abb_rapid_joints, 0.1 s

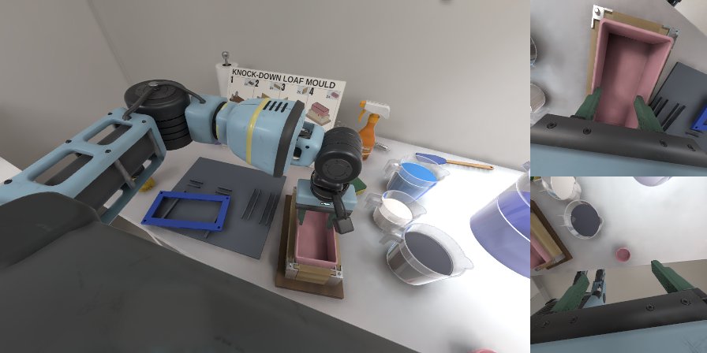R joints 20 122 17 126 129 -87 39, 298 -354 312, 0 0 -100, 0 -100 0, 110. L joints 107 14 -96 103 91 -84 -80, 392 -6 101, 0 -1 -100, -18 98 -1, 58. Torso joints 487. Base. Head 20 47. Camera 129 27 510, 64 23 -73, 34 -94 0
T_ROB_R: MoveAbsJ [19.5,122.4,17.3,125.9,128.6,-87.2,38.6], vmax, fine, tool0;
T_ROB_R: g_MoveTo 110.0;
T_ROB_L: MoveAbsJ [107.0,13.6,-95.7,103.4,91.0,-83.9,-80.0], vmax, fine, tool0;
T_ROB_L: g_MoveTo 57.6;
Set_torso [486.9];
Set_base [0.0,0.0,0.0];
Set_head [20.0,46.7];

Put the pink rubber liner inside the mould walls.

T_ROB_R: MoveAbsJ [19.5,122.3,17.2,126.0,128.6,-87.1,38.6], vmax, fine, tool0;
T_ROB_L: MoveAbsJ [105.6,13.3,-98.0,103.0,89.1,-81.8,-79.8], vmax, fine, tool0;
T_ROB_L: g_MoveTo 64.0;
Set_base [0.0,-0.1,0.0];
